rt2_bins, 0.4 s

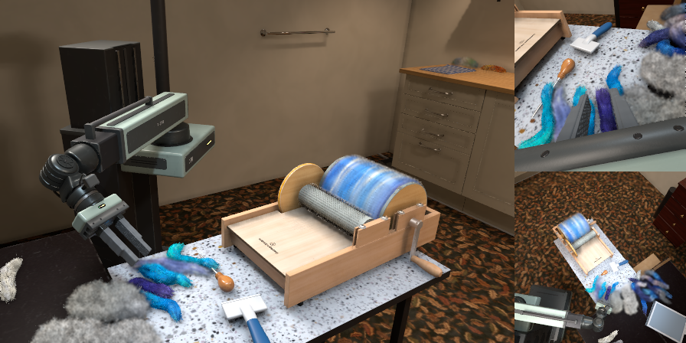R 249 -632 87, 78 -17 -60, -21 -98 0, 31. Camera 658 -1326 613, -19 90 -39, 98 22 2

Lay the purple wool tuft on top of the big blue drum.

0 128 128 94 128 128 128 182
